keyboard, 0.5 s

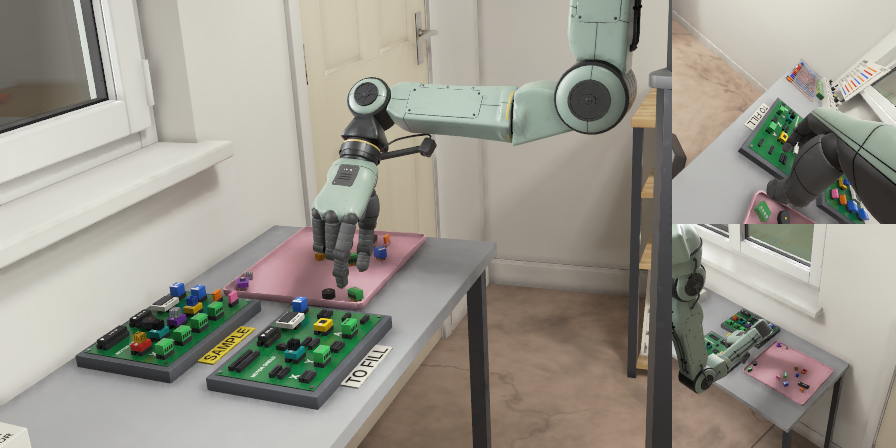R -17 492 1241, -7 100 -1, -44 -4 -90, 33, tips 20 21 149, 20 94 150, 8 53 83, -13 49 76. Camera 576, -3 32 95, 100 9 0

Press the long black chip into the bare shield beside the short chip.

> d13 f1 w140 i2 q3 j4 z5 index 0 -2 0 middle 0 -1 3 ring 0 0 2
